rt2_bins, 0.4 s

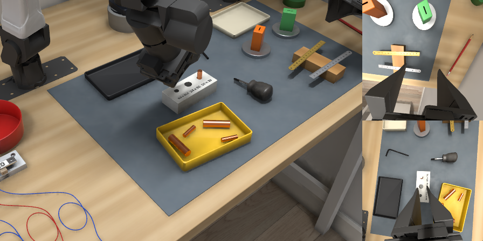R 324 -79 114, -11 48 -87, 96 27 3, 20. L 398 295 104, -7 0 -100, 3 100 -1, 75. Camera 814 -540 581, -54 48 -69, 65 76 3

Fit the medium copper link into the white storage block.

0 125 125 127 125 131 128 188 128 128 128 128 128 128 0
